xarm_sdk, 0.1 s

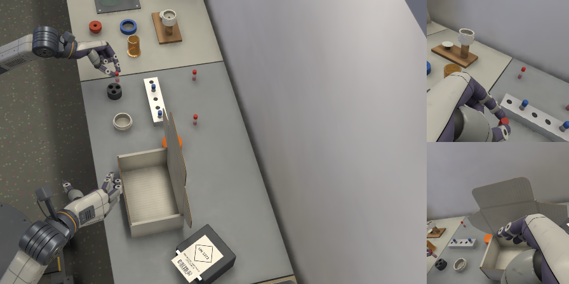R 460 -212 284, 3 85 -53, 100 -4 0, 96, tips 15 -10 124, 21 99 126, 4 104 126, -12 105 122, -28 103 103. L 581 247 105, 52 -58 -63, -75 -66 0, 1, tips 15 -34 124, 16 -56 125, 6 -45 62, -10 -42 56, -22 -42 51. Camera 488 -866 1503, 20 49 -85, 97 -25 8
right.set_servo_cartesian([459.8, -212.0, 283.9, -179.7, -58.2, 87.6])
right.set_gripper_position(850)
right.move_thumb(14.9, -9.9, 123.7)
right.move_index(20.9, 99.4, 126.2)
right.move_middle(4.0, 104.4, 125.5)
right.move_ring(-12.5, 104.6, 121.7)
right.move_little(-28.1, 103.1, 102.9)
left.set_servo_cartesian([580.8, 246.8, 105.4, -179.8, -51.2, -48.7])
left.set_gripper_position(13)
left.move_thumb(15.1, -34.0, 123.8)
left.move_index(16.4, -55.7, 125.0)
left.move_middle(6.4, -45.2, 62.4)
left.move_ring(-9.7, -42.2, 55.9)
left.move_little(-22.1, -42.1, 50.6)

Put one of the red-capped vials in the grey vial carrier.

right.set_servo_cartesian([459.5, -212.2, 284.1, -179.7, -58.2, 87.6])
right.move_thumb(14.9, -10.0, 124.0)
right.move_index(21.1, 103.7, 124.5)
right.move_middle(3.9, 105.2, 125.3)
right.move_ring(-12.6, 104.7, 121.6)
right.move_little(-28.1, 103.3, 103.2)
left.set_servo_cartesian([568.9, 233.5, 95.5, -179.7, -51.3, -48.9])
left.set_gripper_position(0)
left.move_thumb(16.4, -46.3, 119.9)
left.move_index(18.3, -43.9, 120.3)
left.move_ring(-9.8, -42.0, 56.0)
left.move_little(-21.6, -41.7, 51.0)
